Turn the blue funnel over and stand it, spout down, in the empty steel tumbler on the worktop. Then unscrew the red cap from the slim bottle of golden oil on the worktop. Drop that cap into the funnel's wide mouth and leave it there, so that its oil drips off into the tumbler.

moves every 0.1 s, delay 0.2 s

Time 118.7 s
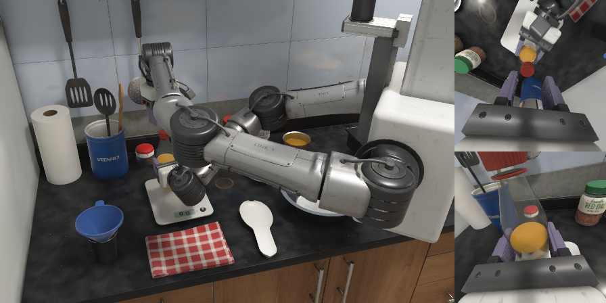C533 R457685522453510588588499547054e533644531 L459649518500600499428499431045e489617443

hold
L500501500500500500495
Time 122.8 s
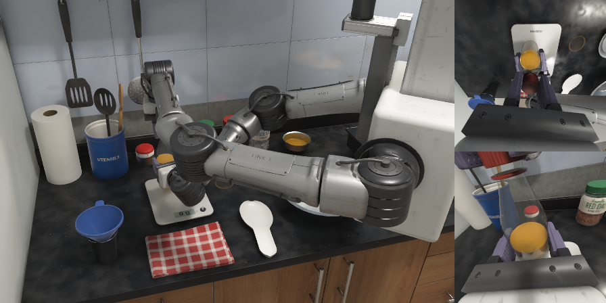C533 R457685522453510588588500547053e533644530 L459661518500600500597500523028e489627444

L500499500500446500500e500501499
L499499500500447500500
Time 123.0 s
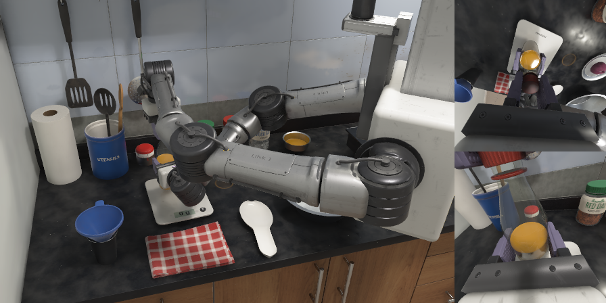C533 R457685522453510588588500547053e533644530 L459661518500600500582500558028e489628444

L499499500500447501500
L499499500500447501500
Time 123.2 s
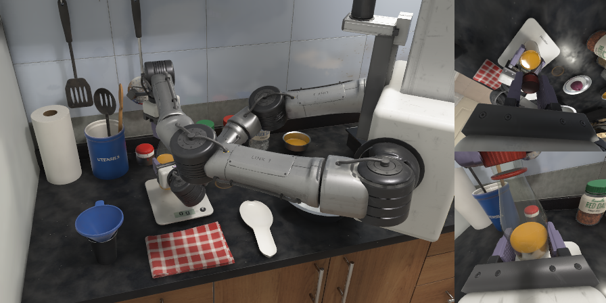C533 R457685522453510588588500547053e533644530 L459661518500600500554500584028e489628444

L500500500500446500500e500502501
L500499500500446500500
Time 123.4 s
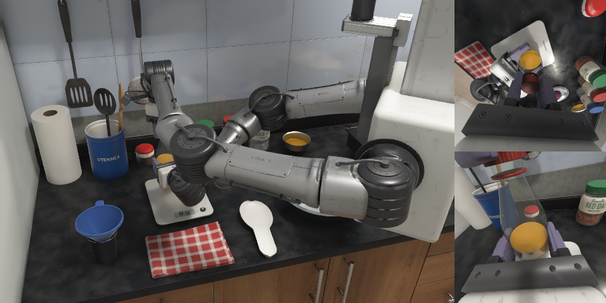C533 R457685522453510588588500547053e533644530 L459661518500600500519500598028e489629444

L500499500499447501500
L500499500499447500500
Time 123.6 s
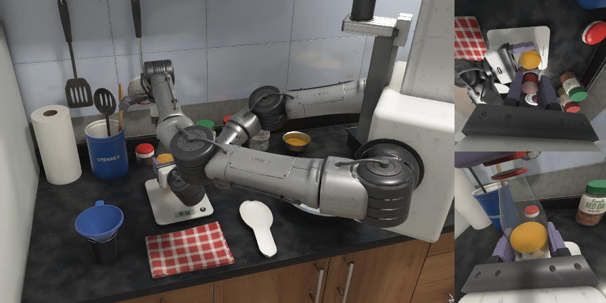C533 R457685522453510588588500547053e533644530 L459661518501600500481500598028e489629444

L500498500500447500500e500501502
L500498500500447500500
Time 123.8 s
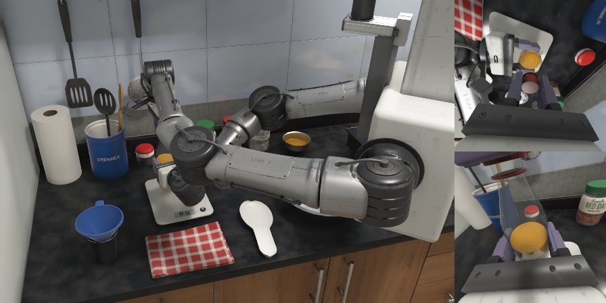C533 R457685522453510588588500547053e533644530 L459661518500600500446500584028e489630444

L499498500500450500500
L500498500500468500500
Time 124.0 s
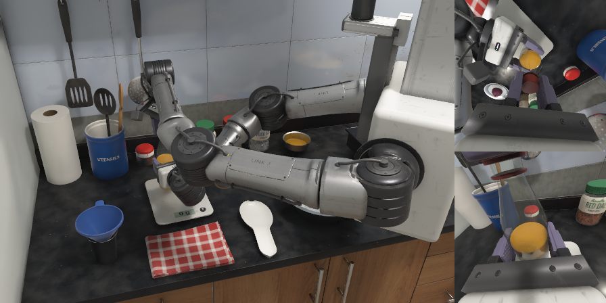C533 R457685522453510588588500547053e533644530 L459660518500600500418500558028e489631444

L500497500500487500500
hold
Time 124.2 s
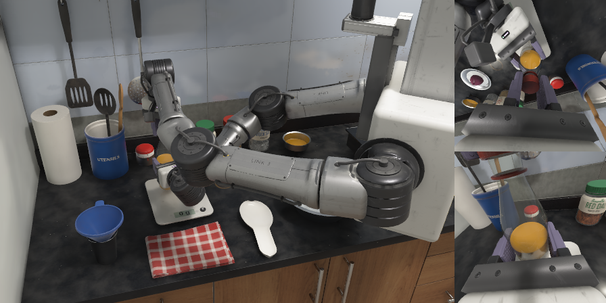C533 R457685522453510588588500547053e533644530 L459660518500600500403500525028e490631445

hold
hold
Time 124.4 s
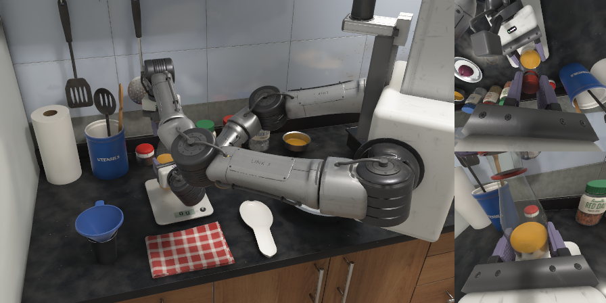C533 R457685522453510588588500547053e533644530 L459659518500600500401500514028e490631445

L500496500
L500491499
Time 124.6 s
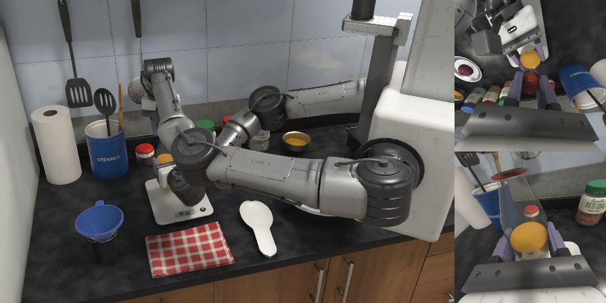C533 R457685522453510588588500547053e533644530 L459659518500600500401500514028e490631445

R500500500 L497487494500501501500
R500500501 L492488485499501502500
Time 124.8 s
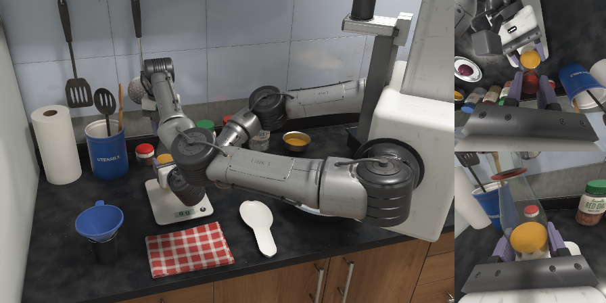C533 R457685522453510588588500547053e533644530 L459659518500600500401500514028e490631445

R500501505 L486495472499502503500
R500500513500501500500 L481505461500503503500e486506460
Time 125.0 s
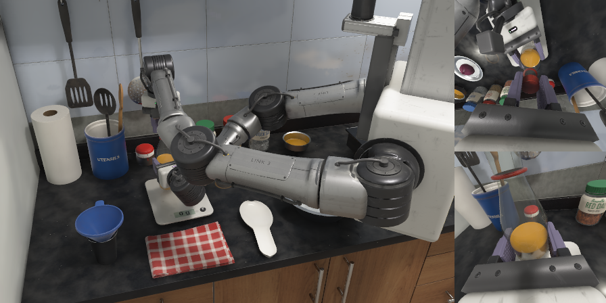C533 R457685522453510588588500547053e533644530 L458656518500600500401500514028e489630444

R501500528500504500500 L478512453500503504500e485509453
R502501541500506500500 L477514450499503504500e488510451
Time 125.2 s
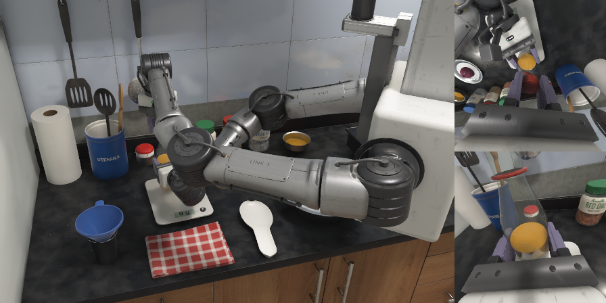C533 R457685523453510588588500547053e533644531 L456655512497600500401498515028e487630440

R503501552500507500500 L477515450499503504500e491511452
R504501555500507500500 L476515451499503505500e494510454
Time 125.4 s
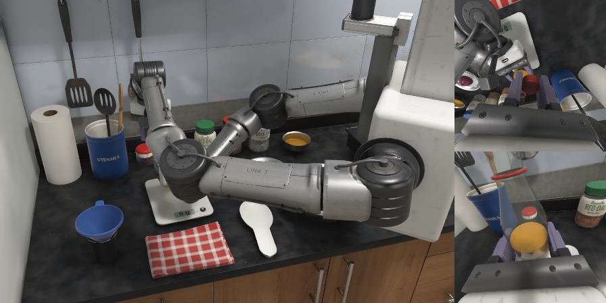C533 R457685528455510589589500545053e534644534 L452657503495600500402495518028e485631430

R504501556500508500500 L476515451499503505500e497509454
R504501556500508500500 L476515450499504504500e499507455
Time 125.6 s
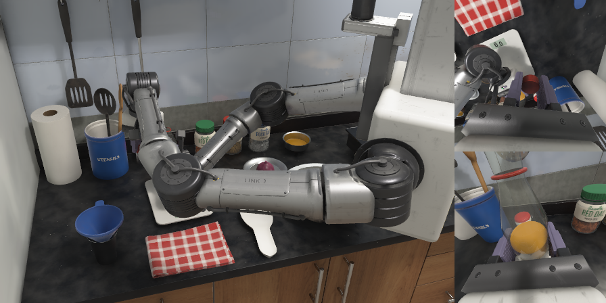C533 R457686538459510591591500541053e535644539 L447660492492600499402492520028e483634420

R503502555500508500500 L476515450500504504500e501507455
R503503552500507500500 L477515450500503505500e502506458
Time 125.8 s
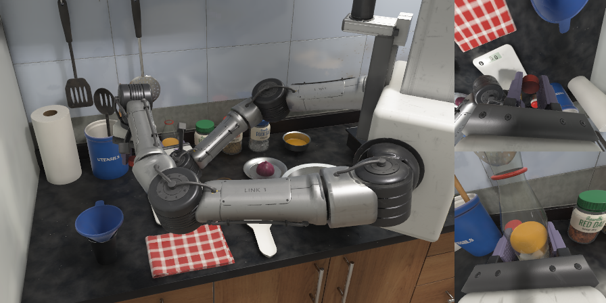C533 R458686553466510593594500534053e537644546 L442664479487599499403488523028e482636406

R503507542500506500500 L478515452499503505500e504505461
R502510531500504500500 L479514456499503504500
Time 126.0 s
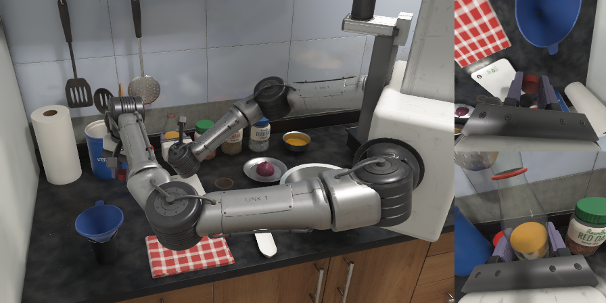C533 R458686562470510595595500530053e538644548 L438666471485599499404486525028e483637401

R501512517 L484510467500502503500
R500510506 L490505478500501502500
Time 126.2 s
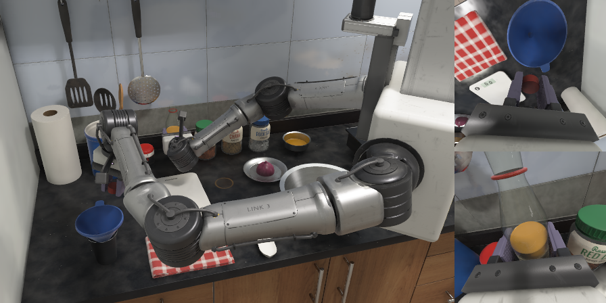C533 R458688571474510596597500526053e539645549 L434669461481598499405482527028e484638392

R500505500 L495503490
hold
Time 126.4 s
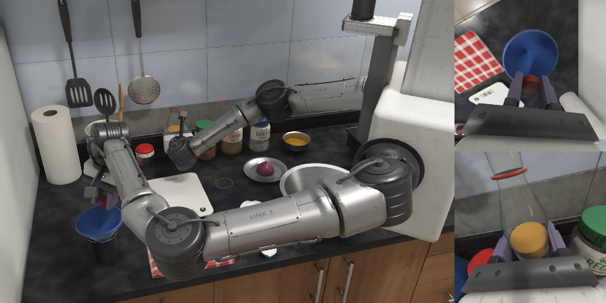C533 R458690576476510597597500524053e540648549 L430672453479598499406480529028e485639387

hold
hold
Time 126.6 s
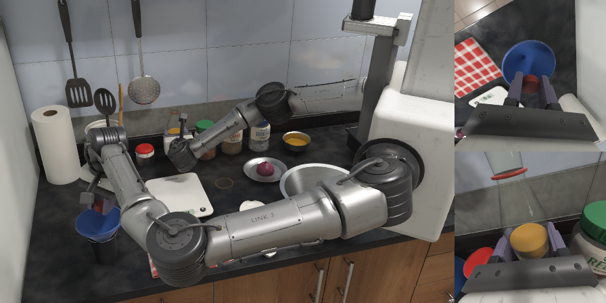C533 R458692575476511596597500524053e540649549 L429673450479598499407480529028e486639385

R500501500 L500503500
R500502500 L499507500
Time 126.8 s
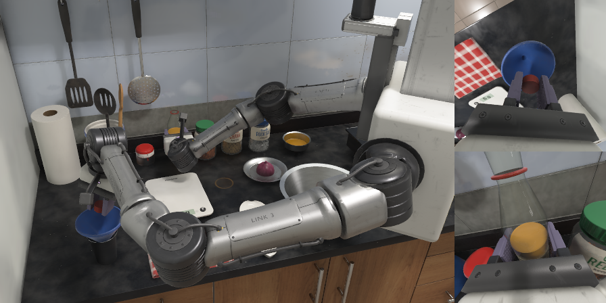C533 R458692576476510596597500524053e540649549 L429673450478598499407480529028e486639385

R500503500 L498514501
R499504500 L498519501
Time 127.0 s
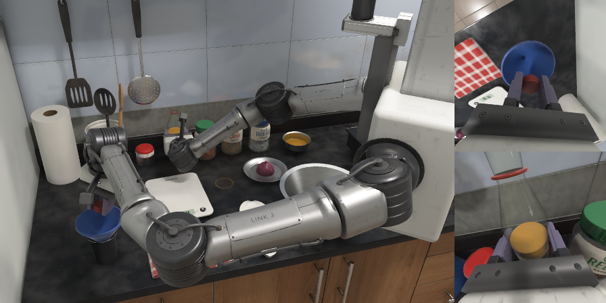C533 R458692576476511596597500524053e540649548 L429673450478598499407480529028e486640385

R499504500 L498522500
R500503500500500500525 L498521500500500500512
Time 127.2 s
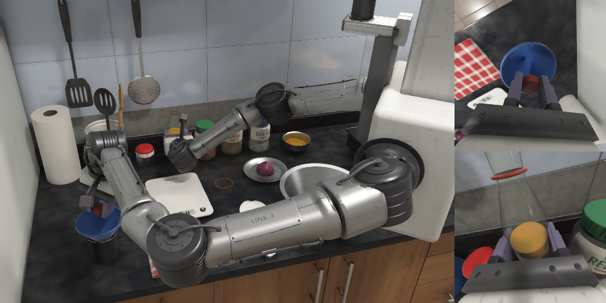C533 R458692576476510596597500524053e540649548 L429675450478598499407480529028e486641385

R500501500 L498517500
L499511501
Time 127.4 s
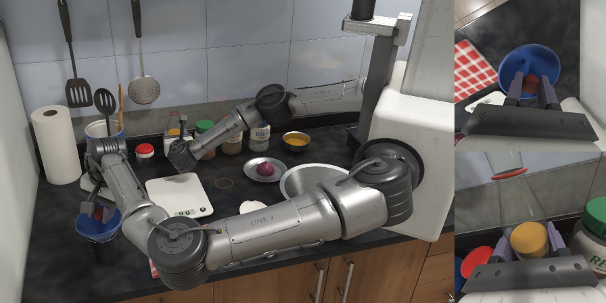C533 R458694576476511596597500524053e540650547 L429680450479598499407480529028e486643385

L499504501
R500501499
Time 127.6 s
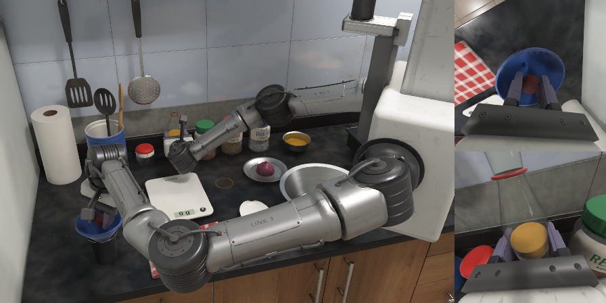C533 R458694576476510596597500524056e540650547 L428684450479598498406480529028e487645386

hold
L500500499
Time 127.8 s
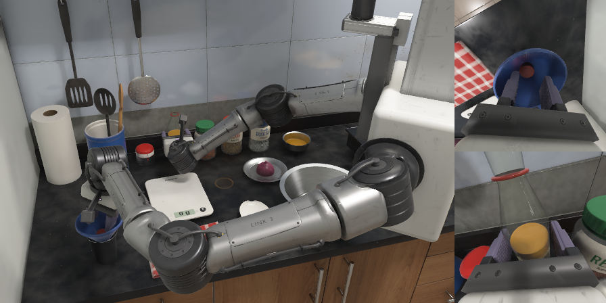C533 R458694576476510596597500524074e540650547 L428685451478598499407480529040e487645386

hold
hold
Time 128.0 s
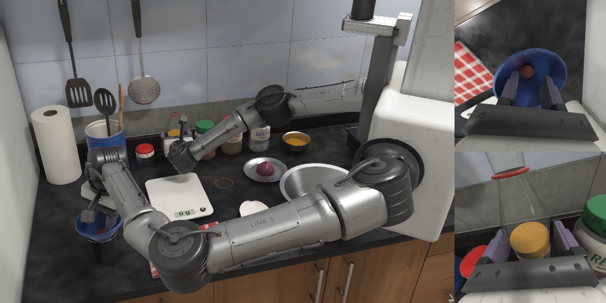C533 R458694576476510596597500524078e540650547 L428685451478598499407480529040e487645386

hold
R502499494 L501494500
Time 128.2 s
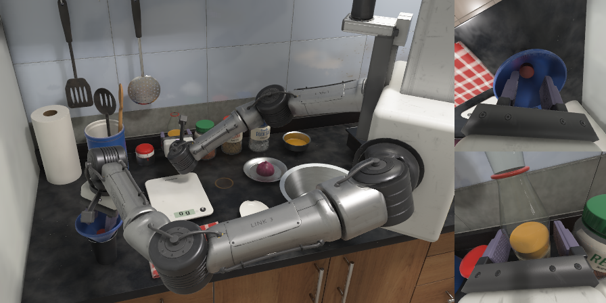C533 R458694576476510596597500524078e540651547 L428685450478598499407480529040e487645386

R503498485 L503487500
R506495472 L507475501e498487496
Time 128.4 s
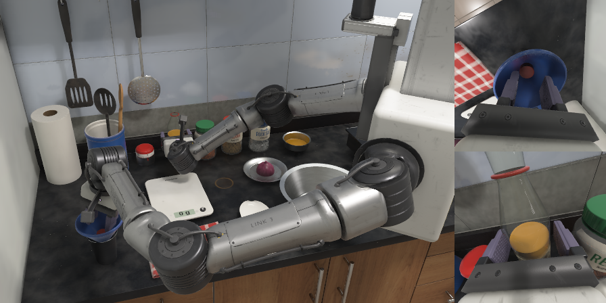C533 R458694576476510596597500524078e540650547 L428685450478598499407480529040e487645386

R508491461 L512466501500500501530
R509485457e493486496 L518459500
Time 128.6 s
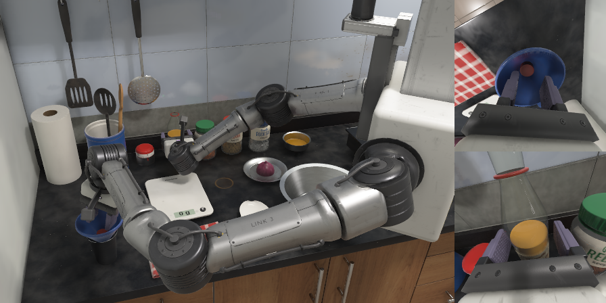C533 R459693572476510596597500524078e539649547 L429682450479598499406480529040e486643385

R508482459 L523459500
R506483469 L525461500
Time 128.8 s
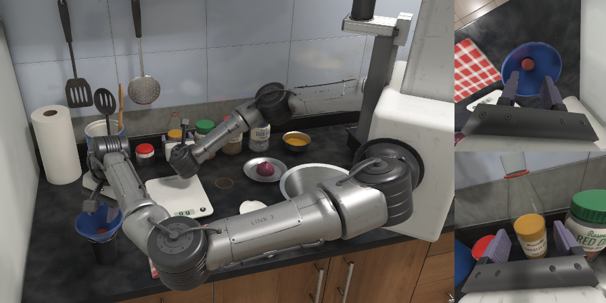C533 R461692565476510596597500525078e539648547 L431676451478598499407479529040e486641384

R504488481 L524465501
R502494492501501500500 L518474501500500499500
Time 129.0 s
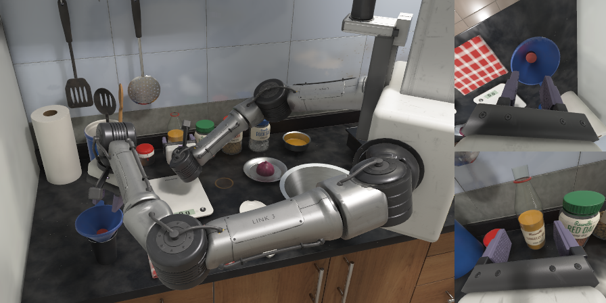C533 R463688557475510596597500525078e538645546 L435667451477597499407479529040e486638382

L512484501
L506493500
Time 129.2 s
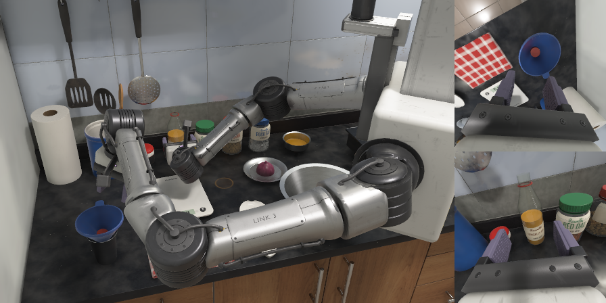C533 R464686552476511596597500525078e537643546 L440660451477597499407479529057e486635381

R500500500
L500500500
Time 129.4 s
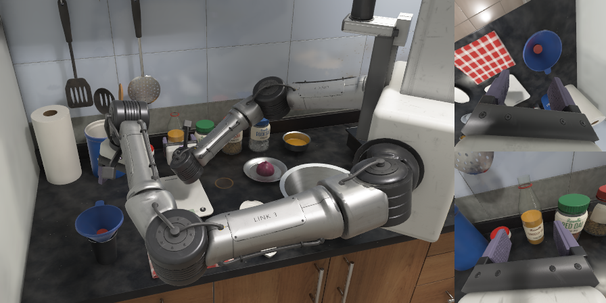C533 R464685552476510597597500524078e537643545 L444656451478598499407479529070e486634381

hold
hold
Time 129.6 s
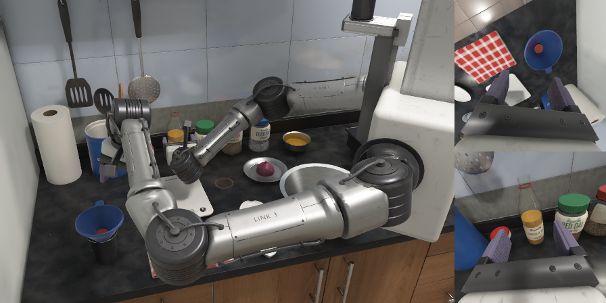C533 R464685552476510597597500524078e537643545 L444655451478598499407479529070e486634381

hold
hold
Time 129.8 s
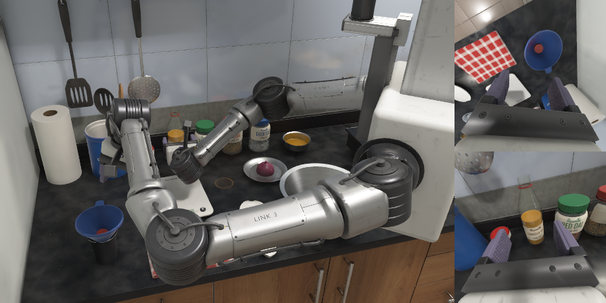C533 R464685552476510597597500524078e537643545 L444655451478598499407480529070e486634381

hold
hold
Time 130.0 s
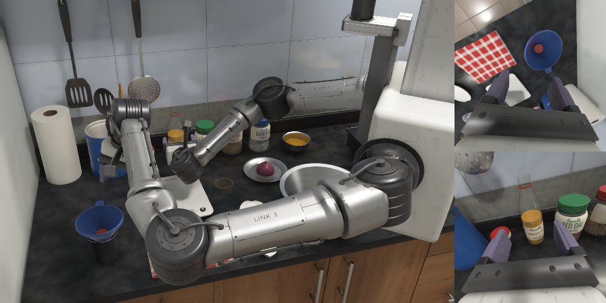C533 R464685552476510597597500524078e537643545 L444655451478598499407480529070e486634381

hold
hold
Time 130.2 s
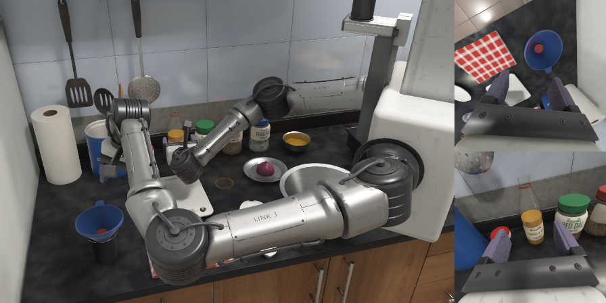C533 R464685552476510597597500524078e537643545 L444655451478598499407480529070e486634381

done
